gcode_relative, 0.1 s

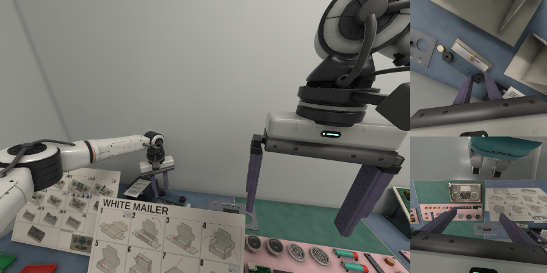R 367 -63 1179, 0 0 -100, 0 100 0, 128. L 573 363 912, 0 0 -100, -70 72 0, 35. Base. Camera 159 28 1389, 88 28 -38, 30 -95 0

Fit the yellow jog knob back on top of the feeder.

T2 G91 G1 X-0.1 Y-0.2 Z8.0
